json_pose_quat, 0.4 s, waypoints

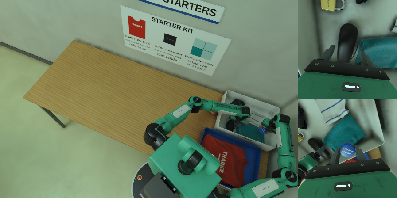R 768 -222 988, 1 2 -100, 8 -100 -2, 48. L 712 -39 880, 0 0 -100, 41 -91 0, 83. Base. Camera -203 25 2303, 34 34 -88, 74 -67 3
{"right": {"position": [0.768, -0.222, 0.988], "rotation": [0.008, -0.999, -0.041, -0.004], "gripper": 0.048}, "left": {"position": [0.712, -0.039, 0.880], "rotation": [0.002, 0.978, 0.210, 0.000], "gripper": 0.083}, "base": [0.000, 0.000, 0.000]}

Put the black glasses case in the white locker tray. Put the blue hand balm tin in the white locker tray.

{"right": {"gripper": 0.045}, "left": {"position": [0.714, 0.001, 0.963], "rotation": [0.001, 1.000, 0.031, 0.001]}}
